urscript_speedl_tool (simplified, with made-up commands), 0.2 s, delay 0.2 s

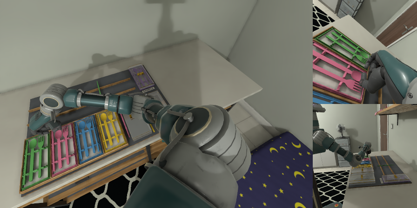R -468 544 225, -10 100 -2, -91 -10 -39, 5, tips 17 33 107, 18 61 108, 6 44 72, -10 41 63, -22 41 57. Base. Head -56 55. Camera 609, 0 82 57, 100 0 0

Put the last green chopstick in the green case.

speedl(in_tool([-0.152, -0.172, -0.013, 0.03, 0.02, 0.00]), a=5)
rq_move(242)
set_thumb([0.000, 0.000, 0.000])
set_index([0.000, 0.000, 0.000])
set_middle([0.000, 0.000, 0.000])
set_ring([0.000, 0.002, 0.009])
set_little([0.000, 0.000, 0.000])
set_base([0.000, 0.000, 0.00])
set_head([0.00, 0.00])
